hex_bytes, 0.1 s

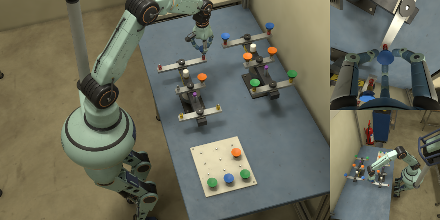R 50 1425 1507, 0 100 1, -15 -1 99, 36, tips 0 -25 146, 23 13 146, -23 13 146. Base. Camera 1597, -7 78 62, 100 9 0

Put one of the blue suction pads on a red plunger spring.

80280A813800800800DA3800800800800800800800800800800800800
